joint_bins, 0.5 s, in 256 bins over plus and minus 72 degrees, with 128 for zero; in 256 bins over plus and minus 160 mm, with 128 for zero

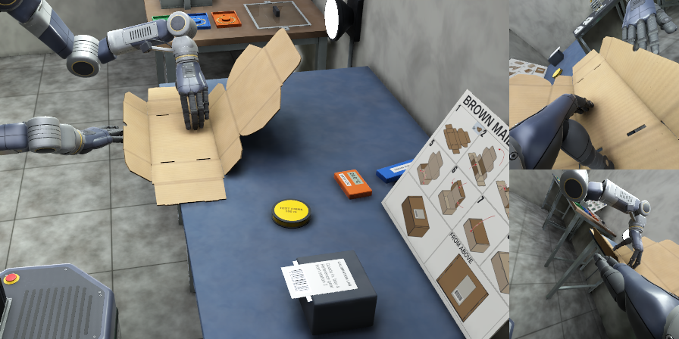R joints 17 -32 -20 124 36 -66 -64, 290 -28 800, 16 22 -96, 55 79 27, 29, tips 55 104 75, 27 143 97, 4 152 104, -17 143 99, -39 120 89. L joints 28 42 -40 73 63 -92 -67, 513 123 835, 1 -3 -100, -10 99 -3, 96, tips 15 13 122, 21 -106 124, 4 -106 125, -13 -107 122, -29 -104 102. Torso joints 552. Base. Camera 506 -1357 1638, 11 83 -55, 99 -12 0

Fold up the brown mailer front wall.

127 176 101 119 106 105 181 76 128 128 128 128 128 128 128 128 128 127 128 128 128 128 127 128 128 128 128 128 128 128 236 128 125 129 128 128 128 128 128 128 128 128 128 128 128 128 128 128 128 128
